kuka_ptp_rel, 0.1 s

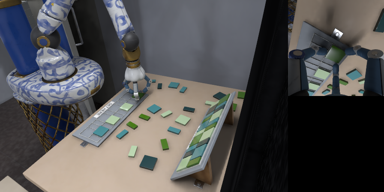R joints -44 36 -24 128 41 23 -15, 381 142 19, -1 2 -100, 100 2 -1, 51, tips 0 -33 135, 29 17 135, -29 16 135. Torso joints 595. Base. Camera 865 -470 523, -50 67 -55, 84 53 -12

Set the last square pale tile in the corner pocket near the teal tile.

PTP_REL {A1 -0.28, A2 -0.24, A3 -0.20, A4 0.13, A5 -0.18, A6 0.13, A7 0.25}
